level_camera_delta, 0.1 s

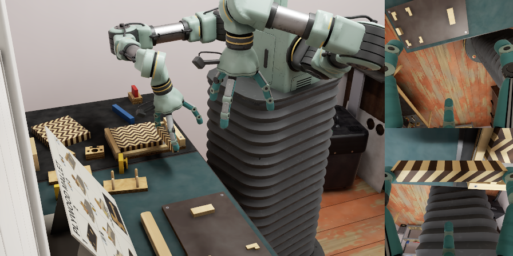R -37 712 1311, 30 95 11, 8 -14 99, 142, tips 0 -87 143, 76 45 143, -61 35 150. L 104 489 1014, 0 100 0, -61 0 80, 142, tips 0 82 147, 71 -41 147, -71 -41 147. Base. Camera 812, 0 47 88, 100 0 0

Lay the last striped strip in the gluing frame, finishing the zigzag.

R483499577499503498490t499509503i491487505m500500500 L500500500500500500500 B500500500
